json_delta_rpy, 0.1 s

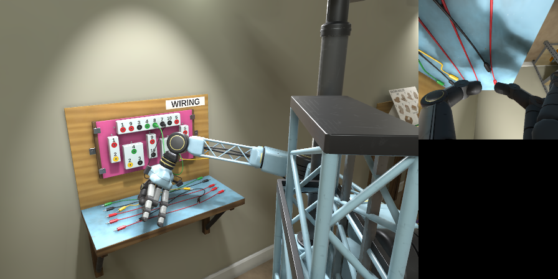R -635 439 795, -47 -32 -82, 56 -83 1, 23, tips 0 -24 157, 30 125 157, 0 22 160, -30 125 157. Base. Camera -245 -458 1342, -14 95 -29, 99 14 -1

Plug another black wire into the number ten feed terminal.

{"arm": {"position": {"x": -1.3, "y": -0.6, "z": -11.1}, "rotation": {"roll": -0.4, "pitch": 0.0, "yaw": -0.6}, "grip": 0.16}}
